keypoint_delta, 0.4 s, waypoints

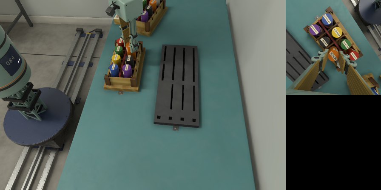R -92 659 747, -1 100 0, -61 0 79, 37. Camera 775, -4 82 58, 100 5 0

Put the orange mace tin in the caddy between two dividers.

R499529500498499504504500496
